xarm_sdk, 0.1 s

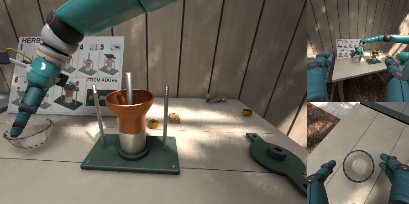R 582 111 76, -6 55 -83, 99 11 0, 106, tips 0 -62 145, 12 61 147, -12 61 147. L 247 440 376, 68 -72 -11, -73 -69 0, 126, tips 0 75 145, 12 -74 147, -12 -74 147. Base. Head -26 23. Camera 191 -41 234, 83 -41 -39, -44 -90 0
right.set_servo_cartesian([581.9, 111.3, 76.2, -179.8, -33.7, 96.0])
right.set_gripper_position(716)
right.move_thumb(0.0, -62.4, 145.4)
right.move_index(11.5, 60.8, 146.8)
right.move_middle(-11.5, 60.9, 146.6)
left.set_servo_cartesian([247.4, 439.6, 375.6, -177.8, -84.0, -48.9])
left.set_gripper_position(850)
left.move_thumb(0.0, 75.1, 145.4)
left.move_index(11.5, -74.1, 146.5)
left.move_middle(-11.5, -74.1, 146.5)
base.move(0.0, 0.0, 0.0)
head.move(-26.2, 22.8)

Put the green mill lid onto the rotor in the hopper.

right.set_servo_cartesian([584.6, 102.1, 85.1, -180.3, -32.8, 96.9])
right.set_gripper_position(636)
right.move_thumb(0.0, -51.4, 145.4)
right.move_index(11.5, 53.3, 146.8)
right.move_middle(-11.5, 52.9, 146.6)
left.set_servo_cartesian([247.4, 439.6, 375.7, -177.7, -84.0, -49.0])
base.move(0.1, 0.0, 0.0)
head.move(-26.1, 22.8)
